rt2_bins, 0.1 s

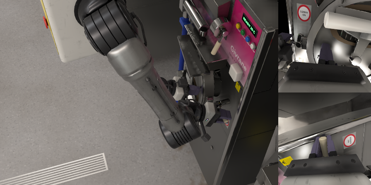R 462 -222 897, 90 -32 -30, -28 11 -95, 17. L 418 -50 886, 92 -27 -29, 29 96 0, 0. Base. Camera -104 -841 2049, 20 59 -78, 93 -36 -3

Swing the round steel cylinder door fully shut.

0 128 128 128 128 128 128 255 135 126 127 128 128 127 255 128 128 128
